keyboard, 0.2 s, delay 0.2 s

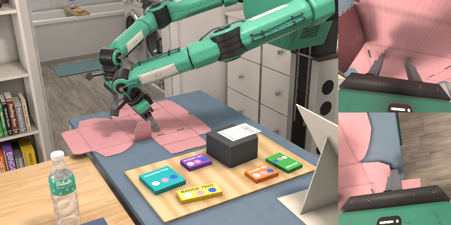R -248 657 1622, 1 100 -1, -43 2 90, 0. L -91 658 1436, 42 89 20, -44 0 90, 56. Base. Camera 676, -2 39 92, 100 5 0

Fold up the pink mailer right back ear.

R> d4 r12 s8 k7 l3
